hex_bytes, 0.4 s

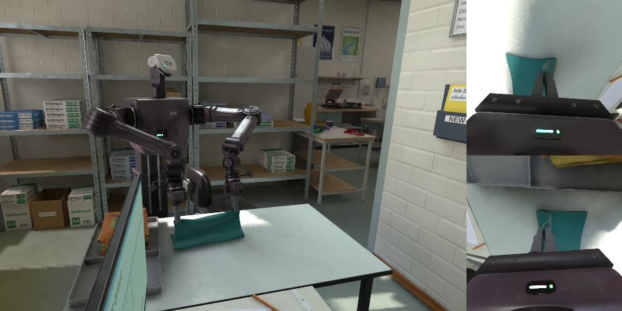R -218 549 1101, 11 96 -25, -38 27 88, 5. L 19 548 1220, 10 96 -26, 38 -28 -88, 5. Base. Camera 662, 0 24 97, 100 -2 0

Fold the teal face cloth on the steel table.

8068B58AA8967FA801F427FF76B8AF77781C809F3B800800800
